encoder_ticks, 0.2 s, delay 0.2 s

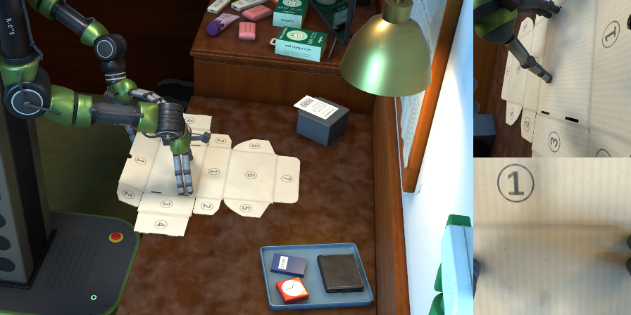R joints -19 -5 82 41 -63 84, 427 -39 717, 19 1 -98, 10 -99 1, 126, tips 0 -75 146, 12 74 147, -12 75 147. L joints -21 -40 108 22 -50 -11, 291 82 788, 74 -47 -48, -56 -4 -83, 126, tips 0 82 143, 12 -74 146, -12 -74 146. Torso joints 686. Base. Camera 697 -1549 1955, -7 79 -61, 99 12 4
1830,1993,2977,2515,1331,3009,126,0,-75,146,12,74,147,-12,75,147,1814,1595,3276,2297,1479,1928,126,0,82,143,12,-74,146,-12,-74,146,686,0,0,2048

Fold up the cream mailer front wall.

1829,1993,2954,2516,1336,2998,117,0,-69,148,12,74,147,-12,65,149,1937,1735,3241,2316,1314,1792,120,0,71,147,12,-74,146,-12,-74,146,685,0,0,2048
